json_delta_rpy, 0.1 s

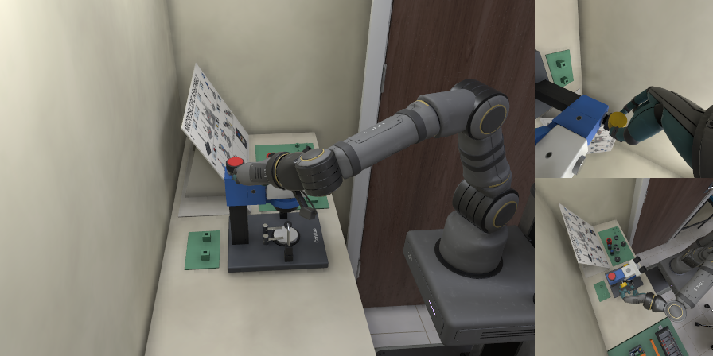R 555 -10 1077, 1 -87 -50, 100 -1 3, 13, tips 13 22 104, 13 58 105, 5 38 52. Base. Camera 559 763 1597, -4 -82 -57, -100 6 -2

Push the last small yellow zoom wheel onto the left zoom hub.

{"arm": {"position": {"x": -13.7, "y": 3.9, "z": -13.0}, "rotation": {"roll": -0.1, "pitch": -4.5, "yaw": 0.8}, "grip": 0.00}}
